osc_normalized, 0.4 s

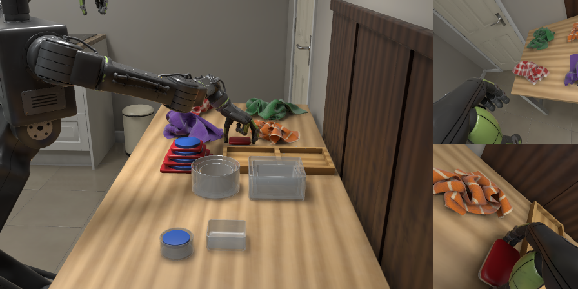R 658 -159 32, 1 -1 -100, 76 -65 2, 79, tips 15 0 124, 23 94 126, 6 94 125, -10 43 56, -22 42 51. L 399 372 445, 0 0 -100, -100 0 0, 55, tips 15 -12 124, 21 -82 126, 4 -82 125, -12 -83 122, -27 -84 109. Base. Camera -322 -1259 591, 58 73 -37, 78 -62 0

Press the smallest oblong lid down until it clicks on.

[-0.005, -0.004, 0.098, -0.004, 0.019, -0.023, -0.06, 0.000, 0.100, 0.001, 0.000, -0.087, 0.001, 0.000, -0.106, 0.000, 0.001, -0.020, 0.065, 0.001, -0.015, 0.046, -0.002, 0.000, 0.001, 0.000, 0.000, 0.000, -0.14, 0.000, 0.000, 0.000, 0.000, 0.000, 0.000, 0.000, 0.000, 0.000, 0.000, 0.000, 0.000, 0.000, 0.000, 0.000, 0.000, 0.000, 0.000]
